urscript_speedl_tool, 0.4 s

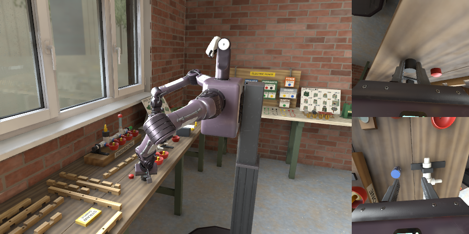R -128 575 1684, 0 100 0, 95 0 -31, 50. L -151 675 1193, -11 82 56, -98 0 -19, 25. Base. Camera 692, 1 27 96, 100 -2 0

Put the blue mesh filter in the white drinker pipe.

speedl(in_tool([0.000, 0.000, 0.000, 0.00, 0.00, 0.00]), a=5) # right
rq_move(138) # right
speedl(in_tool([-0.007, 0.000, -0.012, 0.00, 0.00, 0.00]), a=5) # left
rq_move(255) # left
set_base([0.000, 0.000, 0.000])
